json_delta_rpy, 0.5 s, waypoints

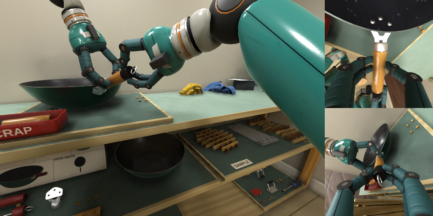R 432 269 933, 14 94 -33, 50 -35 -79, 18, tips 0 -18 145, 12 16 145, -12 19 147. L 446 356 906, 19 -35 -92, 97 -10 24, 21, tips 0 20 145, 12 -18 146, -12 -18 146. Base. Camera 177 43 942, 85 44 -30, 46 -89 0

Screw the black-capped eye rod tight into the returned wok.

{"right": {"position": {"x": -0.7, "y": 1.9, "z": 0.3}, "rotation": {"roll": 1.7, "pitch": 16.6, "yaw": -5.5}, "grip": 0.01, "thumb": {"thumb_x": 0.0, "thumb_y": 28.4, "thumb_z": -15.2}, "index": {"index_x": 0.0, "index_y": -16.2, "index_z": -6.6}, "middle": {"middle_x": 0.0, "middle_y": -25.4, "middle_z": -11.9}}, "left": {"position": {"x": 0.5, "y": -0.2, "z": 1.2}, "rotation": {"roll": -0.1, "pitch": -0.2, "yaw": 0.3}, "grip": 0.05, "thumb": {"thumb_x": 0.0, "thumb_y": -32.6, "thumb_z": -18.0}, "index": {"index_x": 0.0, "index_y": 25.4, "index_z": -11.1}, "middle": {"middle_x": 0.0, "middle_y": 27.9, "middle_z": -13.5}}, "base": {"forward": 0.1, "left": -0.1, "turn_left": 0.0}}
